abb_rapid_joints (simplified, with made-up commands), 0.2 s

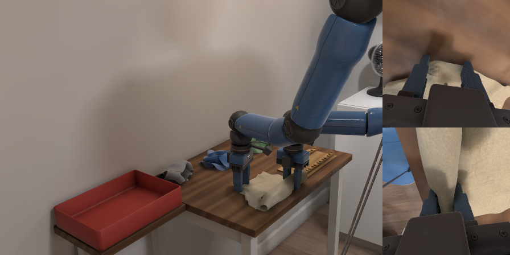R joints -28 -1 90 0 -89 -66, 389 -52 16, 0 0 -100, 100 8 0, 25. L joints -21 21 62 0 -82 37, 523 48 14, 0 0 -100, 28 -96 0, 52. Torso joints 738. Base. Camera -336 1121 702, 67 -66 -33, -71 -70 -5
T_ROB_R: MoveAbsJ [-28.0,-0.8,90.4,-0.2,-89.4,-66.4], v10, fine, tool0;
T_ROB_R: g_MoveTo 24.7;
T_ROB_L: MoveAbsJ [-20.7,20.7,61.7,0.1,-82.3,36.9], v10, fine, tool0;
T_ROB_L: g_MoveTo 52.1;
Set_torso [738.0];
Set_base [0.0,0.0,0.0];

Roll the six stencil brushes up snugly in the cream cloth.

T_ROB_R: MoveAbsJ [-28.0,-0.8,90.3,-0.2,-89.4,-66.4], v10, fine, tool0;
T_ROB_R: g_MoveTo 23.5;
T_ROB_L: MoveAbsJ [-20.7,20.8,61.2,0.1,-81.9,36.8], v10, fine, tool0;
T_ROB_L: g_MoveTo 48.1;
Set_base [0.1,0.0,0.0];
